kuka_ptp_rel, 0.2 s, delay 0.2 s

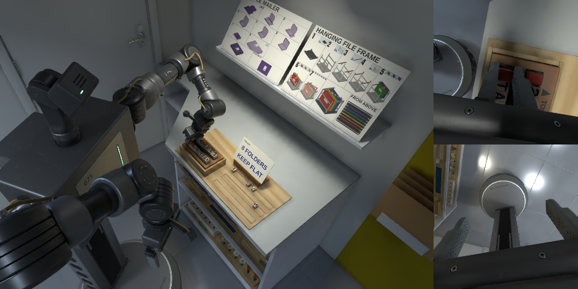R joints 143 16 -115 129 -50 35 -156, 370 -110 434, 0 0 -100, 0 -100 0, 110. L joints 86 85 -128 120 -78 -12 -89, 153 552 100, -41 12 -90, 53 84 -13, 21. Torso joints 815. Camera 597 -426 1223, -20 65 -73, 94 33 3

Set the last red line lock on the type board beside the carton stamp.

R: PTP_REL {A1 0.00, A2 -0.14, A3 0.05, A4 -0.09, A5 0.00, A6 0.06, A7 0.07}
L: PTP_REL {A1 -0.91, A2 -0.25, A3 -0.44, A4 3.11, A5 0.39, A6 -5.15, A7 4.92}
L: GRIP(10.9)
